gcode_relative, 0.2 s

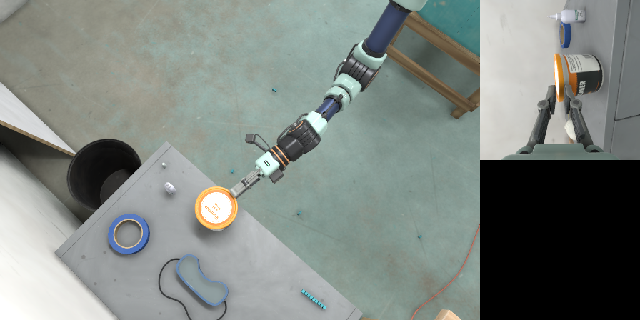R 643 -21 100, 96 -18 -20, -19 4 -98, 15. Base. Camera 840 165 1230, -23 -20 -95, -66 75 0

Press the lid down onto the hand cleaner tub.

G91 G1 X-0.1 Y0.0 Z-5.4
